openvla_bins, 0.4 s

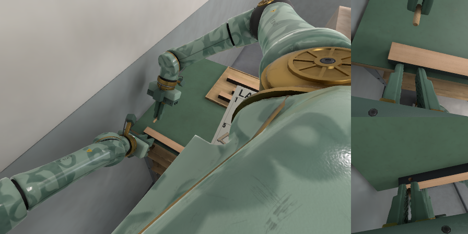R -67 -5 665, -27 84 47, 84 44 -31, 6. L -105 85 659, 36 -1 93, 84 43 -32, 20. Base. Head -52 54. Camera 604, 0 -58 -81

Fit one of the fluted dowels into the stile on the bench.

128 136 138 128 128 128 1 128 128 128 128 128 128 47 128 128 128 128 128
